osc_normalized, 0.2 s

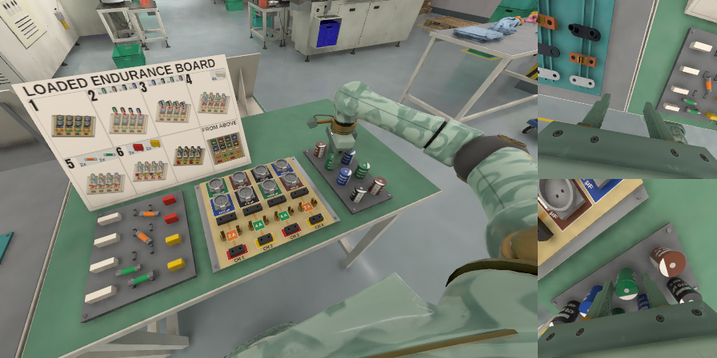R 500 -405 37, 0 -1 -100, 94 -34 0, 49. L 415 435 164, 0 0 -100, 1 -100 0, 58. Base. Head -23 50. Camera 144 -30 494, 60 -25 -76, -39 -92 0

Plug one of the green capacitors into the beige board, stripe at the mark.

[0.000, -0.003, -0.023, 0.000, 0.000, 0.000, 0.11, 0.000, 0.000, 0.000, 0.000, 0.000, 0.000, -0.05, 0.000, 0.000, 0.000, 0.000, 0.000]
